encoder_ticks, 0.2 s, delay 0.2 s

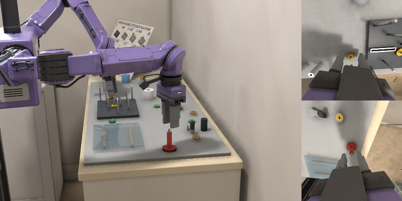R joints 116 65 62 81 -45 -107 31, 539 -451 108, 0 0 -100, 28 -96 0, 34. L joints 139 25 37 122 -50 -53 62, 427 115 45, 10 -4 -99, -35 -94 0, 44. Torso joints 672. Base. Camera 230 -1585 574, 20 93 -32, 98 -22 -2
3371,2787,2759,2967,1540,826,2401,34,3625,2331,2475,3433,1476,1441,2755,44,672,0,0,2048

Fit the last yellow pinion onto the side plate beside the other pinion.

3371,2788,2759,2968,1540,826,2402,34,3605,2316,2455,3437,1436,1480,2765,45,672,0,0,2048
